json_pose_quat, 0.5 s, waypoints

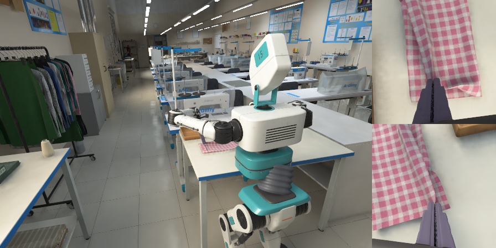R 525 -153 46, 12 32 -94, 88 -46 -5, 2. L 521 152 39, -7 -27 -96, -99 9 5, 2. Base. Camera -758 658 743, 89 -26 -37, -30 -95 -5
{"right": {"position": [0.525, -0.153, 0.046], "rotation": [0.111, -0.844, -0.506, -0.136], "gripper": 0.002}, "left": {"position": [0.521, 0.152, 0.039], "rotation": [0.120, 0.668, -0.730, 0.078], "gripper": 0.002}, "base": [0.000, 0.000, 0.000]}

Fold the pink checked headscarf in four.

{"right": {"position": [0.532, -0.154, 0.029], "rotation": [0.098, -0.857, -0.487, -0.133], "gripper": 0.000}, "left": {"position": [0.528, 0.152, 0.027], "rotation": [0.119, 0.669, -0.730, 0.079], "gripper": 0.000}}
